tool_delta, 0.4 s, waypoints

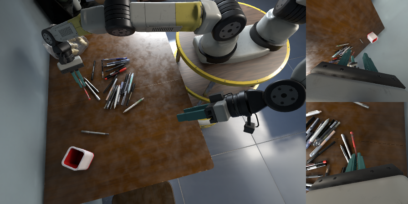R -413 726 420, 14 88 -45, -85 -12 -51, 7. L 93 497 164, -77 63 5, -55 -62 -56, 45. Camera 1518, -3 92 39, 100 3 0

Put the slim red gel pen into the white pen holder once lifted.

R637457477500508512493 L476520576506498524500
